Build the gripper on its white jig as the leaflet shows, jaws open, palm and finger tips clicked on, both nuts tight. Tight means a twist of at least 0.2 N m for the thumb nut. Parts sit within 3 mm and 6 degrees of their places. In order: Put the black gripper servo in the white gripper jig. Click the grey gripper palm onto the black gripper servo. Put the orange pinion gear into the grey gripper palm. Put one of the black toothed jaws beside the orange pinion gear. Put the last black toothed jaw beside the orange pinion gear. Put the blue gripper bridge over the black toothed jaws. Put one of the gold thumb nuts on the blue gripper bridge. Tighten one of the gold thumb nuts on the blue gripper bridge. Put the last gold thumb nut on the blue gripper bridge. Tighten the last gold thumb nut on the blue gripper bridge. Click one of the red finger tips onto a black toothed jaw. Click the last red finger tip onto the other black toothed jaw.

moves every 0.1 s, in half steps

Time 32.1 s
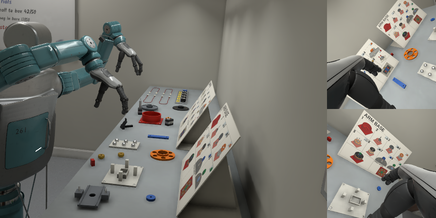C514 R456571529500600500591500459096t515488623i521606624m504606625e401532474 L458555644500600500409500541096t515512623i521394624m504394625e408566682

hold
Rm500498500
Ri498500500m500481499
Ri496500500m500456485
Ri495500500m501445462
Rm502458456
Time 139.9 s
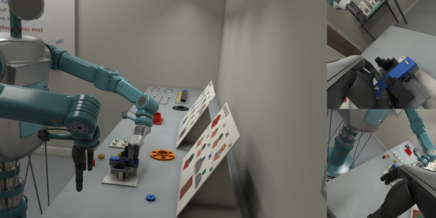C514 R452597447500600500493500600094t516493624i524602625m506602625e389541427 L479620523497600499512501599012t518472607i518435608m506455563e440558599

Rt499515501i500487501m500487501 Li500499500
Rt499512500i500489500m500487500 Lt500502500i500498500
Rt500512500i500489500m500488500 Lt500502500i500497500
Rt500513500i500490500m500488500 Lt499503500i499497500
Rt500512500i500489500m500488500 Lt499505500i499494500m500501504
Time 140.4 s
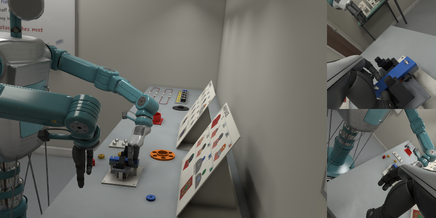C514 R452597447500600500493500600053t515514625i524584626m506581625e389541427 L479620523497600499512501599017t517475606i517432607m506455563e440558599

Rt500509500i500489500m500489500 Lt499505500i499494500m500501507
Rt500502500i500490500m500495500 Lt500502500i499494500m500502507
Rt500502500i500494500m500496500 Lm500500506
Rt500500499i500499500m500499500 Lt500499500i499499501m500500505
Rt500507499i500497499m500496499 Lt500499500i500502500
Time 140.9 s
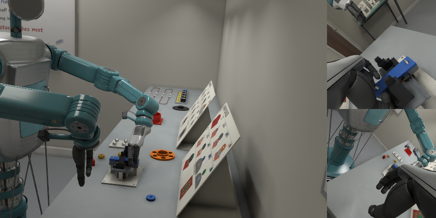C514 R452597447500600500493500600038t515520624i524573626m506573625e389541427 L479620523497600499512501599022t517478606i516426608m506457573e440558599

Rt500501500i500499500m500499500 L500484500
Rt500506499i500496499m500497499 L500454500
R501500515t500499500i500501500m500501500 L501420503i500501500
R503502544 L501392509e517436530
R508506579t500497501m500502501 L497398539500502500500
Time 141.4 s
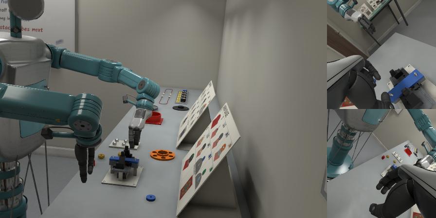C514 R453598453500600500493500600034t515522624i524572625m506572625e389541427 L479602525497600499512501599020t517478606i517428607m506457574e443550603

R512508608 L493432589
R514506626 L492468627500504500500
R515506635500498500500e541500523 L492488640500506500500e489494630
R513508634e549498528 L492498640502506501500e477496622
R514508633e555500537 L492500640502506501500e469500614
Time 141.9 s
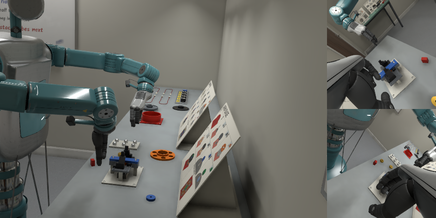C514 R457600487500600499492500600036t515521625i524572625m506573625e398542432 L477595558499600500516500599020t517478606i517428607m506457574e442544634

R513508634e558502544 L491502642e461504607
R513508634e564502553 L491502642500506500500e454502598
R513508634e565502562 L491502642500506500500e451502589
R515508635e565504572 L490504641502506501500e447500581
R515508635e564504581 L491504642502506501500e446500572
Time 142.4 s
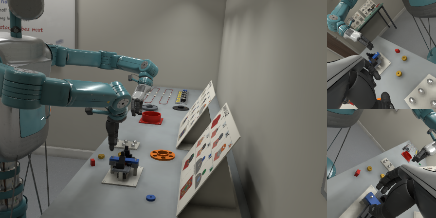C514 R461602523499600500492500600036t515521625i524572625m506573625e415542448 L475595595499600500521500598020t517478606i517428607m506457574e430545660

R513508634501498498500e561504590 L492502640500506500500e448498562
R513510634e556504597 L492500640500506500500e449496554
R514512633e549508605 L492500640502506501500e452496544
R513524622e537516603 L490502633502504501500e460496534
R511538604e526524594 L491504618500504500500
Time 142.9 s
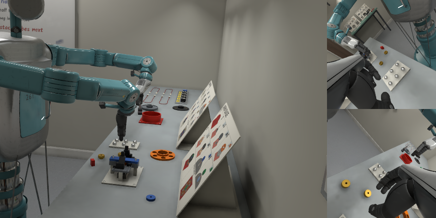C514 R464606558500600500491500600036t515521625i524572625m506573625e429544474 L473595631500600499525501597020t517478606i517428607m506457574e417544674

R510548574e514530573 L493506595500504500500
R507550541e505532544 L496510571502504501500
R503538514e501524522 L498510542
R501520503 L500506517
hold
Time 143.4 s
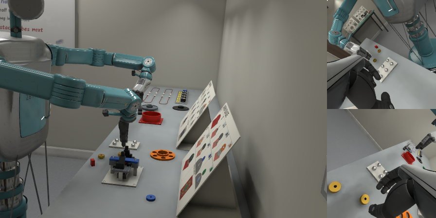C514 R465615566500600500491500600036t515521625i524572625m506573625e431550485 L472597644500600500527500596020t517478606i517428607m506457574e413544677

L500500500
hold
R497512501
R490534505
R487548506499498502500
R490550505
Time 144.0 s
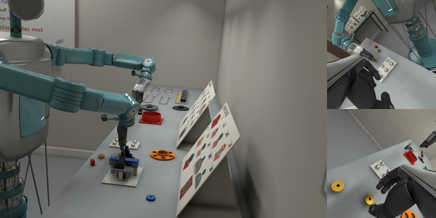C514 R463621566500600500490500600036t515521625i524572625m506573625e430554486 L472597644500600500527500596020t517478606i517428607m506457574e413544677

R495544502
R497534501
R500522500
hold
hold
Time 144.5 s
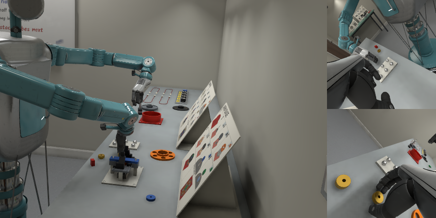C514 R463629567499600500490500599036t515521625i524572625m506573625e429559488 L472597644500600500527500596020t517478606i517428607m506457574e413544677

R500500500
hold
Rt500506500i500495500m500494500
Ri500490500m500489500
Rt500506500m500495500
Rt500505500i500495500m500495500
Rt500505500i500498500
